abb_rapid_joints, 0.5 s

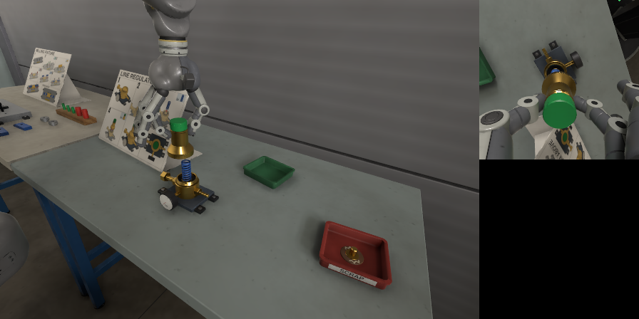R joints 85 17 64 109 -38 76 -166, 461 -232 209, 0 1 -100, -64 77 1, 35, tips 0 -30 175, 30 95 176, 0 28 177, -30 95 176. Torso joints 752. Base. Camera -55 -491 441, 86 16 -49, 21 -98 5
MoveAbsJ [85.1,17.0,63.5,109.0,-37.7,75.8,-166.2], vmax, fine, tool0;
g_MoveTo 35.2;
Set_thumb [0.0,-30.1,175.1];
Set_index [30.3,94.6,176.0];
Set_middle [0.0,28.4,177.4];
Set_ring [-30.3,94.7,175.9];
Set_torso [752.3];
Set_base [0.0,0.0,0.0];

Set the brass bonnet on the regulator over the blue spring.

MoveAbsJ [84.4,19.2,62.5,109.0,-40.0,74.6,-168.4], vmax, fine, tool0;
g_MoveTo 20.3;
Set_thumb [0.0,-0.1,162.7];
Set_index [30.3,94.5,176.1];
Set_middle [0.0,-17.5,153.8];
Set_ring [-30.3,94.6,176.1];
